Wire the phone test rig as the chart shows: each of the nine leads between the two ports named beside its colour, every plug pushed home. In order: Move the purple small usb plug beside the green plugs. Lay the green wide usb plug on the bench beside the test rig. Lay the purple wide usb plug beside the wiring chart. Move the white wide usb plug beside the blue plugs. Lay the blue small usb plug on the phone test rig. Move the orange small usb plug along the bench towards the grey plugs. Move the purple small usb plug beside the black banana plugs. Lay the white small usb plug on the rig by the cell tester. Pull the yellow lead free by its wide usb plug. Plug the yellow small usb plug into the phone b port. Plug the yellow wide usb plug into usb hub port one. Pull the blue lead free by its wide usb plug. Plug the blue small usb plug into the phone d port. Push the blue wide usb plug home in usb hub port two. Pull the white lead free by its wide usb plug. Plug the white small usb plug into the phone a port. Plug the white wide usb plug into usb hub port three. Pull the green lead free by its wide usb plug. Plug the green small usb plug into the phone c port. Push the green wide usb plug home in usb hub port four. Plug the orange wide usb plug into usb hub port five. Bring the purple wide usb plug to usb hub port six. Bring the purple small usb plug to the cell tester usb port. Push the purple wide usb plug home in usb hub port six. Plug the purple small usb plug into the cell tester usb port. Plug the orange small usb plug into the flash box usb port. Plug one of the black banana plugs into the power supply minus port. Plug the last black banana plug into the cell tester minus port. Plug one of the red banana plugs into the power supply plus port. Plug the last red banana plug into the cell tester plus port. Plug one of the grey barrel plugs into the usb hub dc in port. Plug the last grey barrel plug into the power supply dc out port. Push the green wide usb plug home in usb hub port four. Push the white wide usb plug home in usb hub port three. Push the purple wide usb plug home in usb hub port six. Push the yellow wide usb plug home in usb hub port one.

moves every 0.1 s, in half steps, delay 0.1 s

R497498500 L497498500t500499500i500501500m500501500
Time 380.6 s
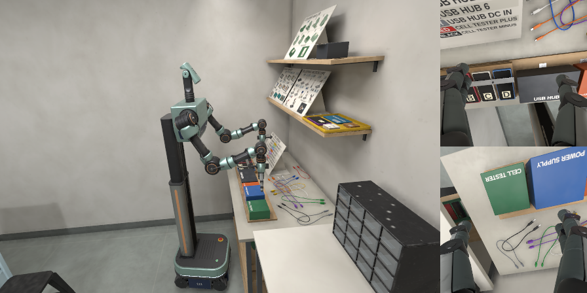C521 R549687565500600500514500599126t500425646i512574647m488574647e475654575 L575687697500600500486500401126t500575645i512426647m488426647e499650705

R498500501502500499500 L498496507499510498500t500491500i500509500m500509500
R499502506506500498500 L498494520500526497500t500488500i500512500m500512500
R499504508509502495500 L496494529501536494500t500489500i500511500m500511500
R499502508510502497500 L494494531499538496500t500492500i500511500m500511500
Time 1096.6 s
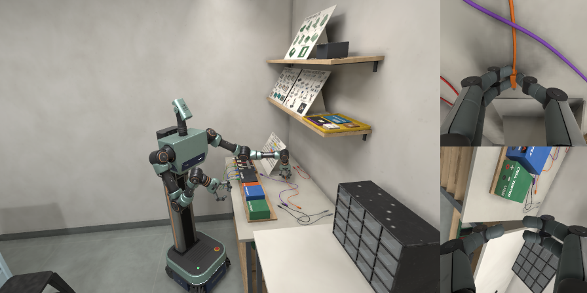C521 R496687540572567516556429543024t500479630i512520631m488520631e417711562 L618740672511597522401508514002t500510645i512491647m488491647e534681678

L496484501t500487494i500511495m500511495
L496480501
L497476500
L496470498
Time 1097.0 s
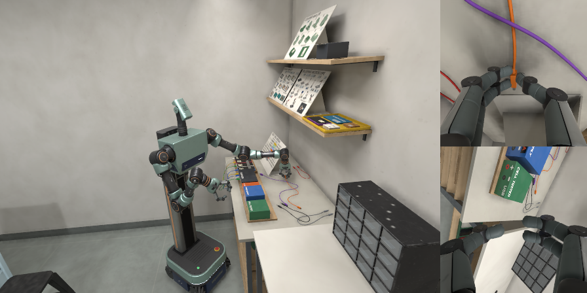C521 R496687540572567516556429543024t500479630i512520631m488520631e417711562 L618738673511597523401508514003t500511645i512491647m488490647e534681679

L493462498
L486452499503502495500
L480440498508504491500
L475430498514508483500
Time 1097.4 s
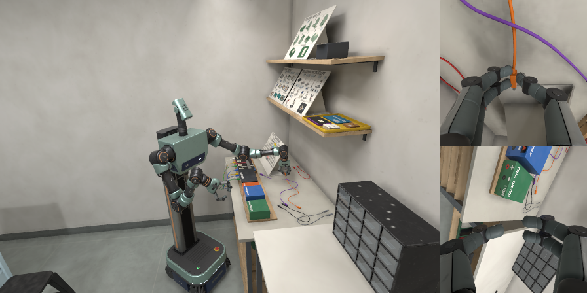C521 R496687540572567516556429543024t500479630i512520631m488520631e417711562 L616729672514596524402511515003t500511645i512491647m488491647e533682681

L473424496519510476500t500485493i500512495m500512495
L473426496522512474500t500483492i500513494m500514494
L473430496522512474500t500482491i500515493m500515493
L471430496523512471500
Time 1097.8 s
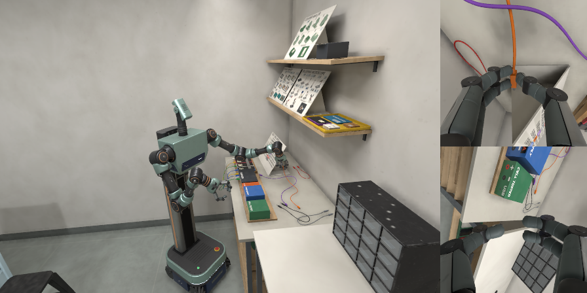C521 R496687540572567516556429543024t500479630i512520631m488520631e417711562 L612714672533588535406525525002t500510645i512491647m488491647e528687688

L469430497520512471500
L467426498518512469500
L467424498517512470500
L465420498516514469500
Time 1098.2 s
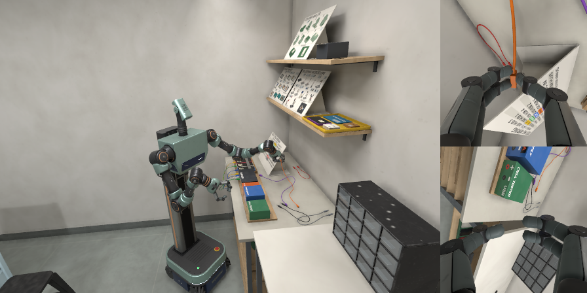C521 R496687540572567516556429543024t500479630i512520631m488520631e417711562 L606699671554573543416540538002t500510645i512491647m488491647e523690695

L466420500516512469500
L467428501513510471500t500484492i500513494m500514494
L467432501512510474500t500482491i500515493m500515493
L469438500515508477500t500487494i500511495m500511495
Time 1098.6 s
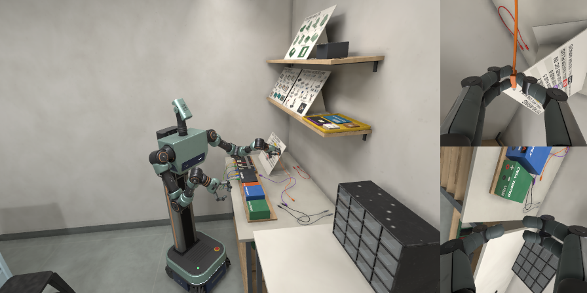C521 R496687540572567516556429543024t500479630i512520631m488520631e417711562 L600683671572555543430552549002t500510645i512491647m488491647e520689703

L470444499515506480500
L473448499513506481500
L477454501513504484500
L480458501513504487500
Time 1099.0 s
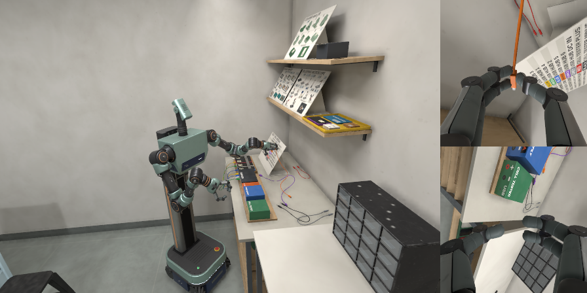C521 R496687540572567516556429543024t500479630i512520631m488520631e417711562 L595671671581539544441556558003t500511645i512491647m488491647e519688707

L482464500509502490500
L484470500508502491500
L487476500506500492500
L490480501505500493500
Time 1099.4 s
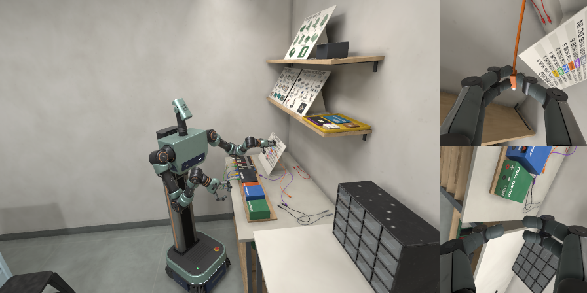C521 R496687540572567516556429543024t500479630i512520631m488520631e417711562 L592664671584530545446556563003t500511645i512491647m488491647e518689707

L493484501505500496500
L494490499503500497500
L496496501
hold
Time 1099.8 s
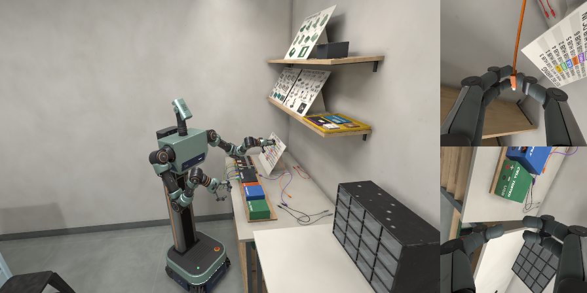C521 R496687540572567516556429543024t500479630i512520631m488520631e417711562 L591662671585527546447556564003t500511645i512491647m488491647e518690706

hold
hold
hold
hold
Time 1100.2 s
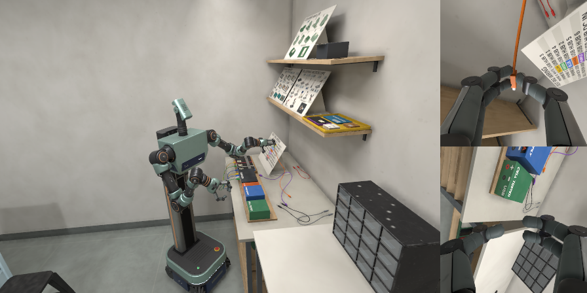C521 R496687540572567516556429543024t500479630i512520631m488520631e417711562 L591662671585527546448556564003t500511645i512491647m488491647e518690706

hold
hold
hold
hold
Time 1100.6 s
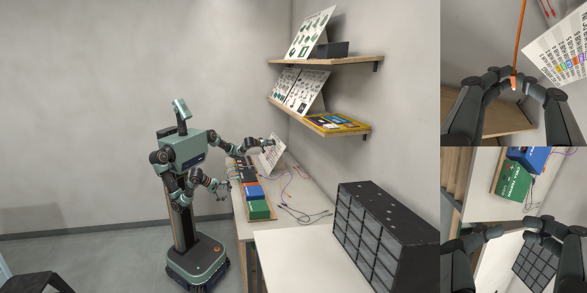C521 R496687540572567516556429543024t500479630i512520631m488520631e417711562 L591662671585527546447556564003t500511645i512491647m488491647e518690706

hold
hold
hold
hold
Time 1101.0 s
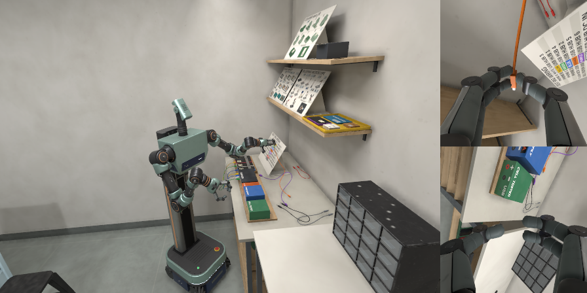C521 R496687540572567516556429543024t500479630i512520631m488520631e417711562 L591662671585527546447556564003t500511645i512491647m488491647e518690706

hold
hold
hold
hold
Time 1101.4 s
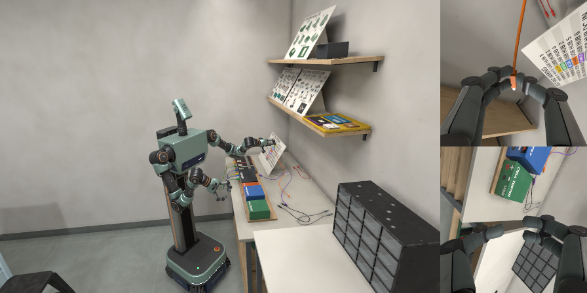C521 R496687540572567516556429543024t500479630i512520631m488520631e417711562 L591662671585527546447556564003t500511645i512491646m488491647e518690706

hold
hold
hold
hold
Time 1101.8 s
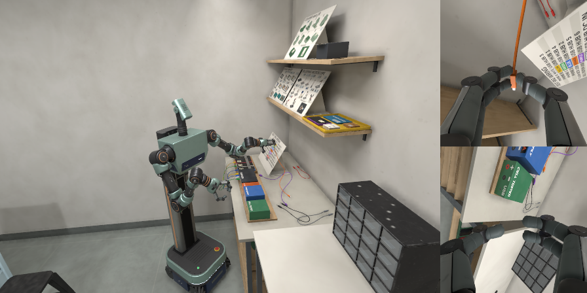C521 R496687540572567516556429543024t500479630i512520631m488520631e417711562 L591662671585527546447556564003t500511645i512491646m488491647e518690706

L496492501502500499500
L493488501503500497500
L490482501503502495500
L489478499505502493500
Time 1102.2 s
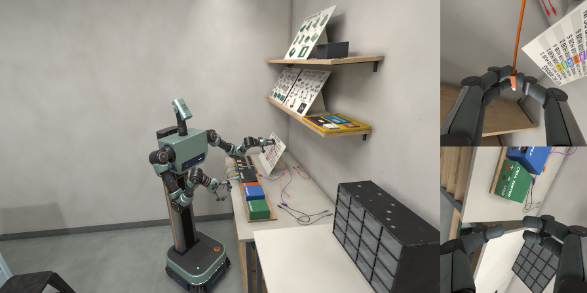C521 R496687540572567516556429543024t500479630i512520631m488520631e417711562 L591661671585525546448555565003t500511645i512491646m488491647e518690706

L487472500506500495500
L484468500508500494500
L484460500509500492500
L483456498509498492500
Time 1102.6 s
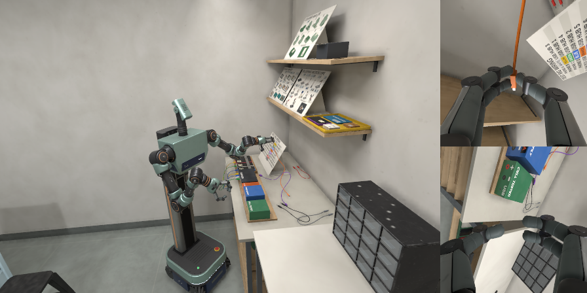C521 R496687540572567516556429543024t500479630i512520631m488520631e417711562 L588655671586519546451554568003t500511645i512491646m488491647e518690705

L482450500508498494500
L480446498508498494500
L479440497508496494500
L476434496508496494500
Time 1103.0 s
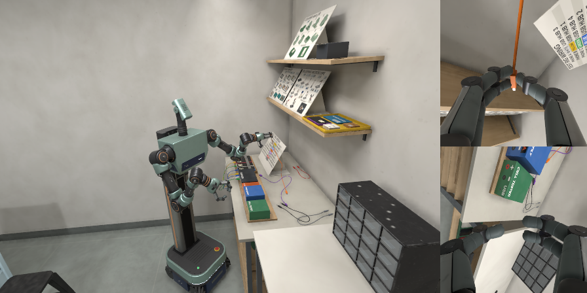C521 R496687540572567516556429543024t500479630i512520631m488520631e418711562 L585645670586513549453553571003t500511645i512491646m488491647e520692698

L475428495507496496500
L473424496509494498500
L472428495510492499500
L471434493511492501500t500486493
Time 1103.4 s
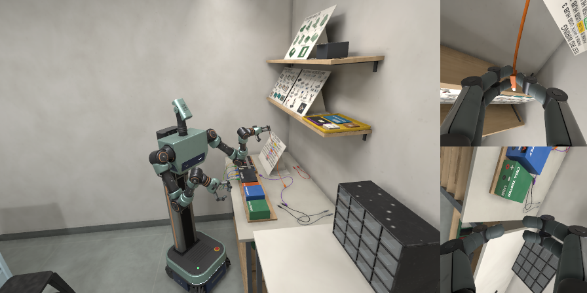C521 R496687540572567516556429543024t500479630i512520631m488520631e418711562 L580630669585508552451549572003t500511645i512491646m488491647e524693681

L471438493513492503500t500484492i500512494m500513494
L471444493514492501500t500486493i500511495m500512495
L474450493513492500500t500487494i500510496m500511496
L476456494511494501500t500486493m500512495
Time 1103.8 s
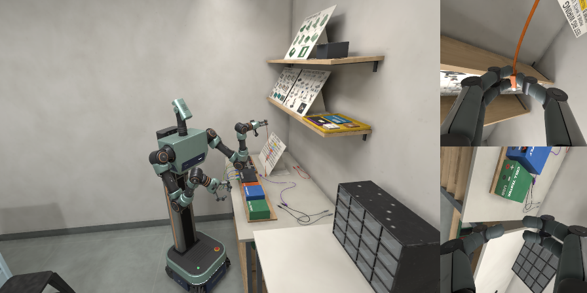C521 R496687540572567516556429543024t500479630i512520631m488520631e418711562 L575618668582505557446542573003t500511645i512491646m488491647e524691657

L479462494511496501500t500487494m500511495
L482468494511496501500
L483474496508494501500
L486478496508496501500
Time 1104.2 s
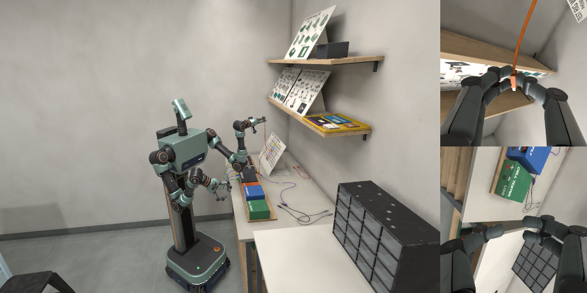C521 R496687540572567516556429543024t500479630i512520631m488520631e418711562 L571610666580502560443536574003t500511645i512491646m488491647e522688643

L487482497506498501500
L492486499504498499500
hold
hold
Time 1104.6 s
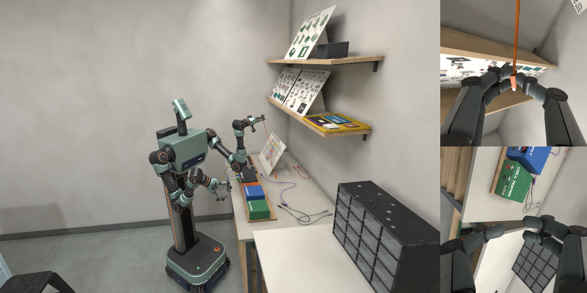C521 R496687540572567516556429543024t500479630i512520631m488520631e417711562 L569607665579500562442532574003t500511645i512491646m488491647e520686637

hold
L497498503
hold
hold
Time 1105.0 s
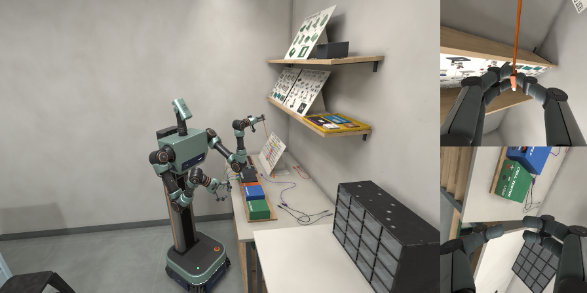C521 R496687540572567516556429543024t500479630i512520631m488520631e417711562 L569607665579499562442532574003t500511645i512491646m488491647e520686637

hold
hold
hold
hold
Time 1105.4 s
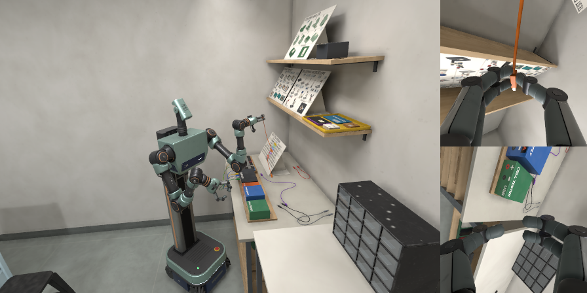C521 R496687540572567516556429543024t500479630i512520631m488520631e417711562 L569607665579499562442533574003t500511645i512491646m488491647e520686637

hold
hold
hold
hold
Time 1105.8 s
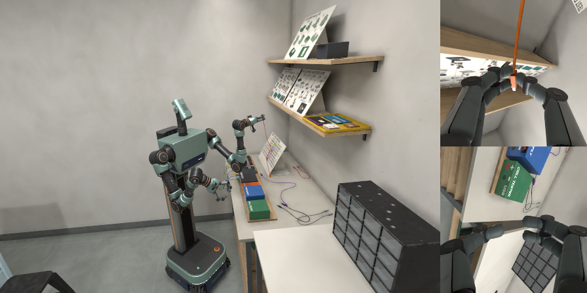C521 R496687540572567516556429543024t500479630i512520631m488520631e417711562 L569607665579499562442533574003t500511645i512491646m488491647e520686637

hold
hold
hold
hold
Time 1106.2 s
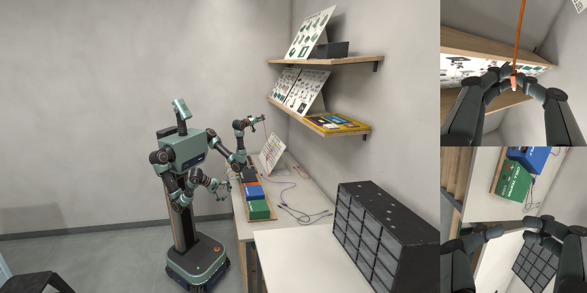C521 R496687540572567516556429543024t500479630i512520631m488520631e417711562 L569607665579499562442533574003t500511645i512491646m488491647e520686637

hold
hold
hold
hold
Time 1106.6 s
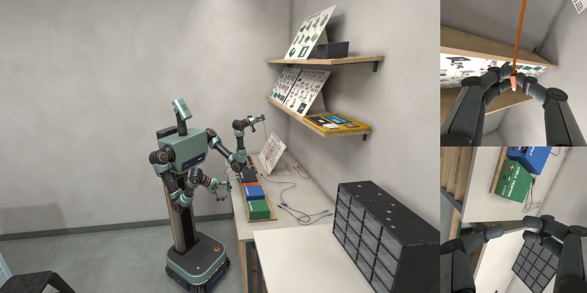C521 R496687540572567516556429543024t500479630i512520631m488520631e417711562 L569607665579499562442533574003t500511645i512491646m488491647e520686637

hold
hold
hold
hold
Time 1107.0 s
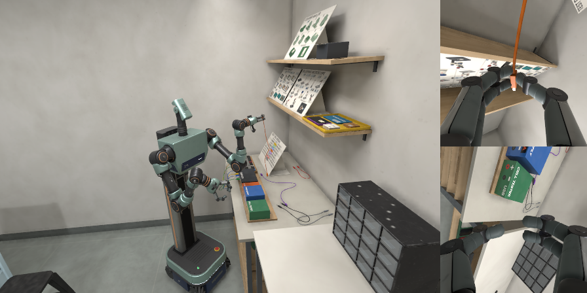C521 R496687540572567516556429543024t500479630i512520631m488520631e417711562 L569607665579499562442533574003t500511645i512491646m488491647e520686637

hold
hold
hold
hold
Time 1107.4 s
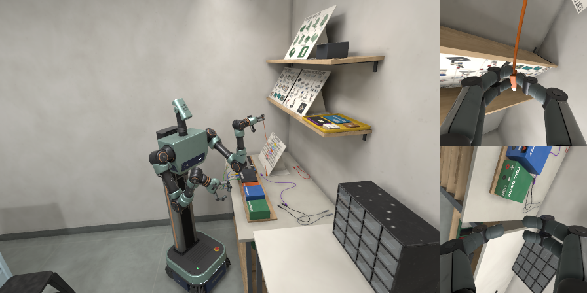C521 R496687540572567516556429543024t500479630i512520631m488520631e417711562 L569607665579499562442533574003t500511645i512491646m488491647e520686637

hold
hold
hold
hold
